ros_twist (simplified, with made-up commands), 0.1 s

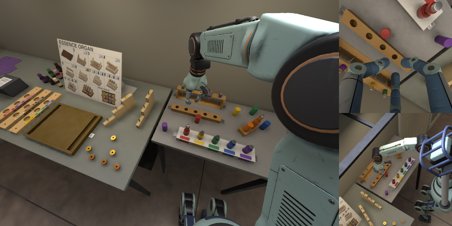R 470 185 143, 0 0 -100, -6 100 0, 26, tips 0 -21 147, 18 10 146, -18 10 146. Base. Camera 49 222 592, 58 10 -81, 16 -99 0

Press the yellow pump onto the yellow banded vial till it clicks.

twist: {linear: {x: 0.234, y: -0.007, z: -0.005}, angular: {x: 0.00, y: 0.00, z: 0.00}}
gripper: {position: 0.026}
thumb: {thumb_x: 0.000, thumb_y: 0.000, thumb_z: 0.000}
index: {index_x: 0.000, index_y: 0.000, index_z: 0.000}
middle: {middle_x: 0.000, middle_y: 0.000, middle_z: 0.000}
cmd_vel: {linear: {x: 0.000, y: 0.000}, angular: {z: 0.00}}
